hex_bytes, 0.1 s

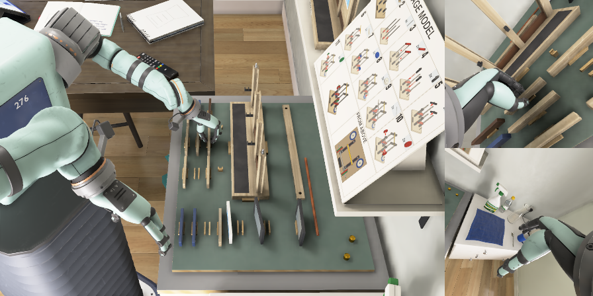R -130 653 389, 0 100 0, 85 0 -53, 81, tips 13 -10 103, 18 89 104, 3 90 105. L -38 1076 963, 0 100 0, -100 0 -1, 7, tips 13 -28 104, 18 -48 106, 4 -47 106. Base. Camera 1106, 0 76 65, 100 0 0

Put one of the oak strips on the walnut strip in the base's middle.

800800800800800800000800800800800800800800800800800800800800800800FFF800800800800800800800800800800800800
